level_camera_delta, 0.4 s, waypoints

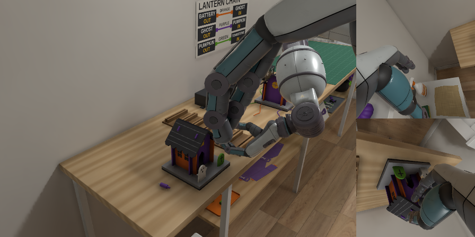R 159 512 854, -74 0 67, -45 74 -50, 24, tips 21 36 153, 30 80 154, 6 80 155. L 114 142 240, 0 100 0, 94 0 -34, 119, tips 21 14 152, 30 -130 154, 6 -130 154. Base. Camera 667, -1 47 88, 100 2 0

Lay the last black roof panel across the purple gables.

R547475541514519515499t500500500i500499500m500500500 L500501501500500500500 B500500500
